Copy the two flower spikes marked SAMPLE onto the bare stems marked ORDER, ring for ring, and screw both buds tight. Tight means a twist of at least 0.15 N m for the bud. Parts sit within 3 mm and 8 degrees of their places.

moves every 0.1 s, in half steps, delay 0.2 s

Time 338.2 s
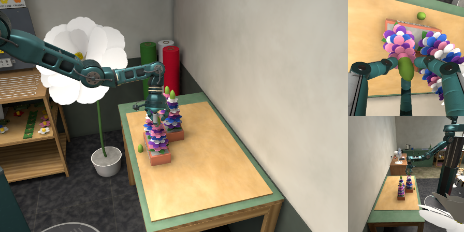C534 R479689520500598521499479598033t500475653i522513652m479512652e419621500

R502500502500388500500
R500500502500388500500
R500500502500386498500
R500500502500388498500
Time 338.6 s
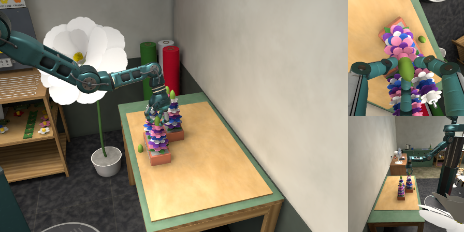C534 R479689520484598514428479566033t500475653i522513652m479512652e415626498

R502500500500396500500
R502500500500432500500
hold
hold
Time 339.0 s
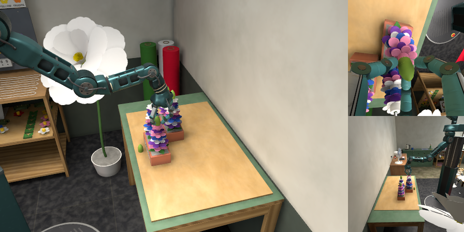C534 R479689521479598501402479504033t500475653i522513652m479512652e412629496

hold
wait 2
Rt500505500i496498500m504498500
R500500500500504500500
R500498500500508500500t500505500i496498500m504498500
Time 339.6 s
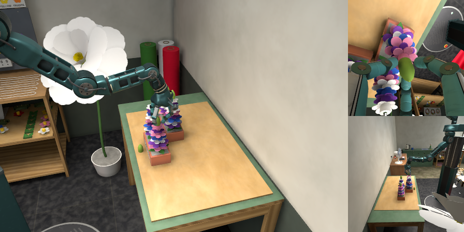C534 R479689521479598496403479485033t500475653i522513652m479512652e412629496

R500498500500514500500t500501500i499500500m501500500
R500500500500530500500t500505498i494496497m506496497
R498500498500552500500t500510495i488493493m512493493
R498500498500580500500t500513493i484491491m516491491
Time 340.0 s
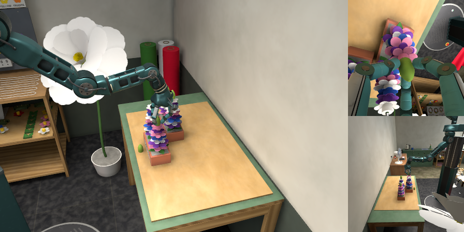C534 R479689521479598498403479490026t500479653i519511653m482511653e412629496

R499498496500600500500t500512494
R497498495500608500500i486492493m514492493
R496498497500610500500t500511495
R496498497500612500500
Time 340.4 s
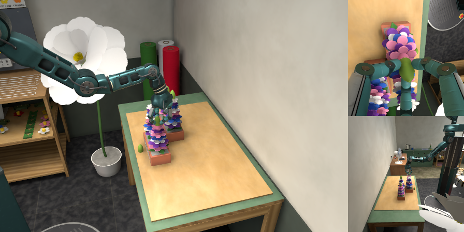C534 R479689520481598509411479540021t500482651i517510651m484510651e413628497

R496498499500612500500
R496498499500614500500
R496498501500614502500
R496498501500612502500
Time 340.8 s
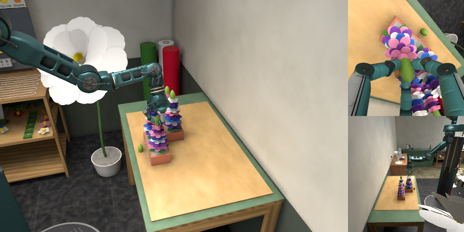C534 R479689520493598520466479592021t500482651i517510651m484510651e416624499

R496498501500612500500
R497498504500610500500
R497498504500610500500
R497498504500610500500
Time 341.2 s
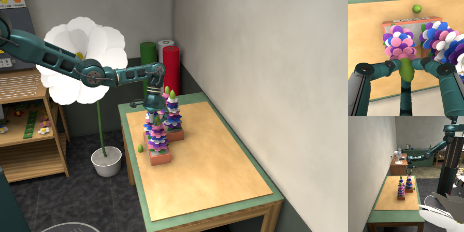C534 R479689520510598519543479588021t500482651i517510651m484509651e420619500

R499498504500612500500
R499498504500612500500
R501498504502612500500
R502498502502610500500
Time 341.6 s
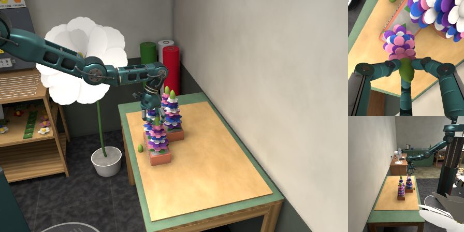C534 R478689520520598506593479531021t500481652i517510651m484510651e422616499

R502498502502610500500
R504498503500612500500
R504498503500612500500
R504498503500612498500
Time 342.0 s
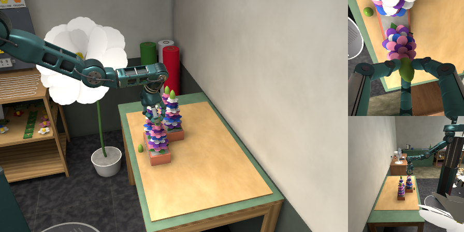C534 R478689520518598490587479456021t500481652i517510651m484509651e421619497

R504498501500614498500
R504498501500614498500
R504498499500612500500
R504498499500612500500
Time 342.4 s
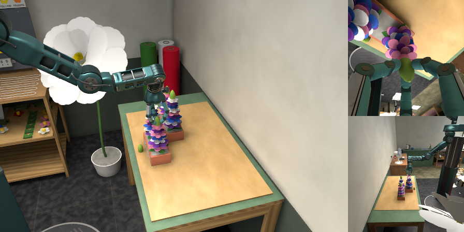C534 R478689521506598479528479406021t500481652i517510651m483510651e418624495

R502498498500610498500
R503498496500610498500
R503498496500604498500
R502498498500566500500
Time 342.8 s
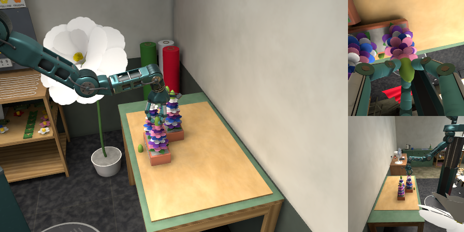C534 R479689521489598481452479415021t500481652i517510651m483510651e414628494

R500498500500526500500
Rt500509496i489494495m512492494
hold
Rt500507497i492495496m509494495
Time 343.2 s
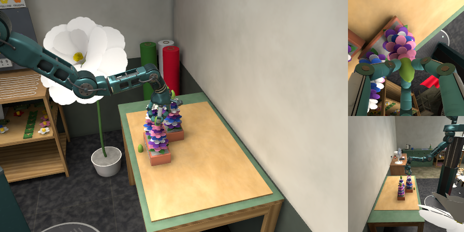C534 R479689521482598489418479447021t500482652i517510651m483510651e413629495

Rt500502499i497498499m503498499
R500498500500494500500t500499500i501500500m499500500
R500498500500474500500t500499500m499501500
R498500500500452500500t500498500i501501500m499501500
R496500499500422500500t500498500i502501500m498501500
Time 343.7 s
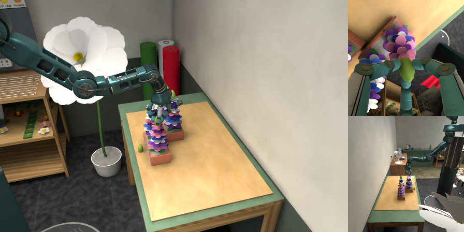C534 R479689521482598489418479447023t500480652i518510652m483510652e413629495

R496500501500398500500
R496500501500388500500t500499499
R498500502500388500500i500500499
R498500500500388502500t500498500i501500500m499501500
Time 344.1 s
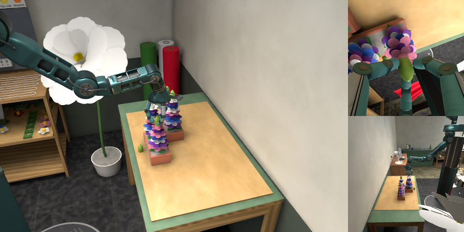C534 R479689520491598481455479413028t500478652i520511652m480511652e414628494

R498500500500386502500t500498501
R496500499500386500500i502501501
R498500500502388500500t500499501m499501500
R498500498500390500500
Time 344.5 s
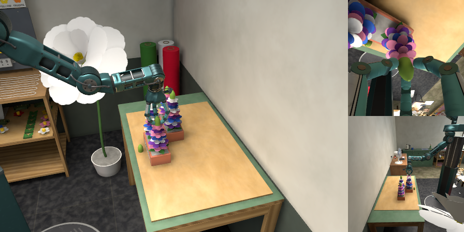C534 R478689520507598480532478408031t500476652i520512652m479512652e418624495

R498498498500390500500
R498500498500388500500
R500500498500386502500
R500500498498386502500
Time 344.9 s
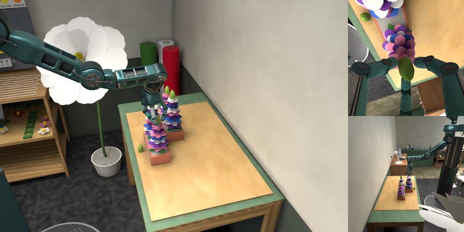C534 R478689520519598489584479450033t500475653i521512652m479512652e421620496

R500498498500388500500
R500500498500388500500
R500500500500386500500
R502500500500386500500
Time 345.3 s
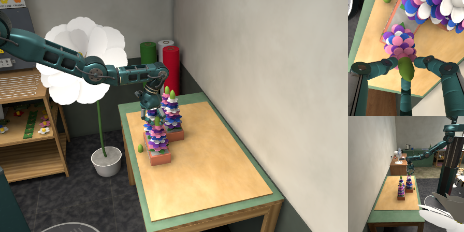C534 R479689520520598508591479535033t500475653i521512652m478513652e423616499

R502500500498388500500
R502500498498388500500
R502500500500388500500
R502500500500388500500
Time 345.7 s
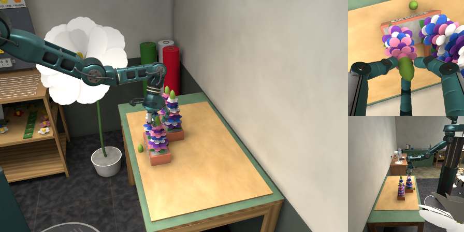C534 R479689520508598519537479590033t500475653i521512652m478513652e420619500

R500500502500386500500
R500500502500386500500
R502500502500388500500
R502500502500388498500
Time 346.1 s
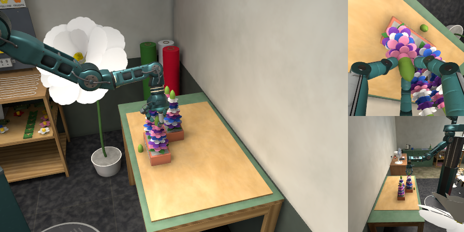C534 R479689520491598519460479589033t500475653i521512652m478513652e416624499

R502500502500386498500
R500500502500386500500
R500500500500396500500
R500500498500434498500
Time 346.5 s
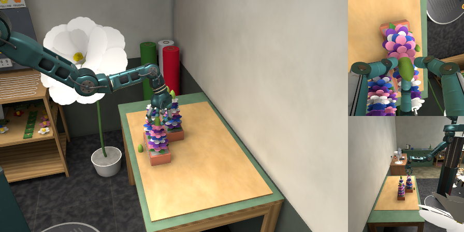C534 R479689521480598507408479532033t500475653i521512652m478513652e413628497

R500500498
R500500500500496500500
hold
hold
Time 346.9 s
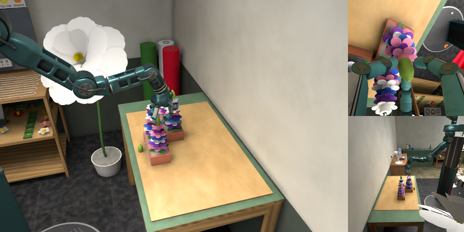C534 R479689520480598497403480484033t500475653i521512652m478513652e412629495

R500498500500502500500t500503500i498499500m502499500
R500498500500504500500t500505500i496498500m504498500
R500500500500508500500t500505500
R498500500500514500500t500504500i496498500m504498500
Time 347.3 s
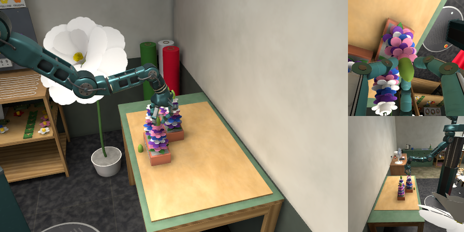C534 R479689520480598497403479485031t500477653i521512652m479512652e412629495

R498500500500532500500t500502499i498499499m502499499
R498500498500552500500t500506497i493496497m507496497
R498500498500578500500t500510495i489493494m511494494
R498500498500600500500t500511495i488493494m511493494
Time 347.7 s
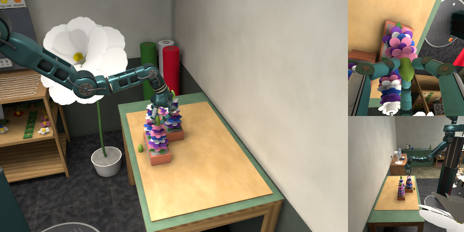C534 R479689520479598500402479501025t500479653i518510652m482510652e412629496

R498500498500610500500t500512495i488493493m513493493
R496498497500610500500t500513494i486492492m514492492
R496498499500610500500t500514493i484491491m516491491
R496498499500612502500
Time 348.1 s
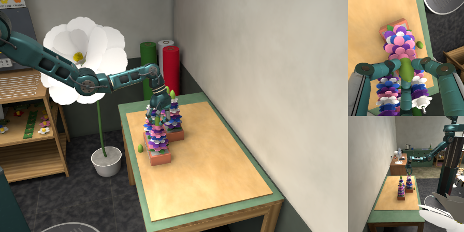C534 R479689520483598512420479556022t500481652i517510652m483510651e413627497

R496498499500614502500
R496498501500614500500
R498498502500612500500
R498498502500612500500
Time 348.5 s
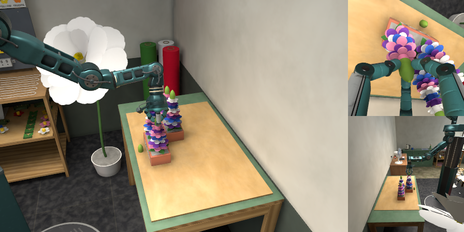C534 R479689520499598521495479598021t500481652i516509651m483510651e417623499

R498498502500612500500
R499498504500612500500
R499498504502610500500
R500498502502610500500
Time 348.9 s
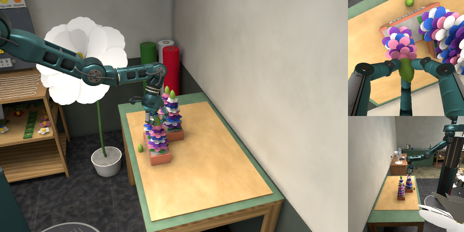C534 R478689520515598515567479571021t500481652i516509651m483510651e421618500

R500498502500610500500
R502498502500612500500
R502498502500612498500
R502498502500612498500
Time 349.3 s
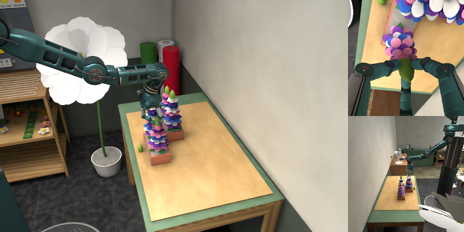C534 R478689520521598500598479503021t500481652i516509651m483510651e423616499

R502498502500612500500
R504498501502612500500
R504498501502612498500
R502498500500614498500
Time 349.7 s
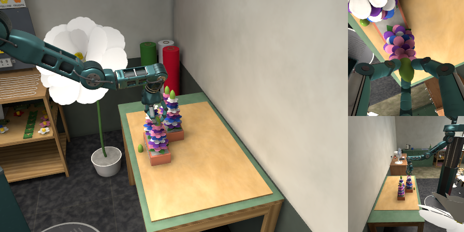C534 R478689521516598486576479439021t500481652i516509651m483510651e421620496

R502498498500614500500
R502498498500612500500
R502498498500610500500
R502498498498610500500
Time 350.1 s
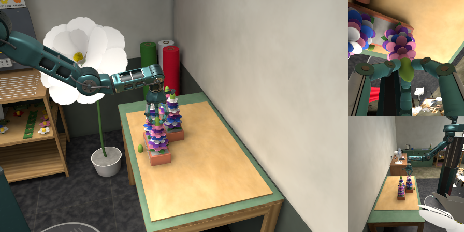C534 R479689521499598479498479402021t500481652i516509651m483510651e417625494

R501498496498610500500
R500498498500604498500
R500498498500568498500
hold
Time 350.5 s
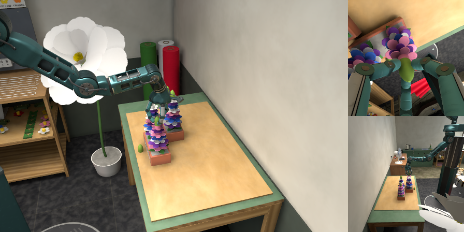C534 R479689521485598485430479432021t500481652i516509651m483510651e414628494

Ri484490491m516490491
hold
hold
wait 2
R498496500
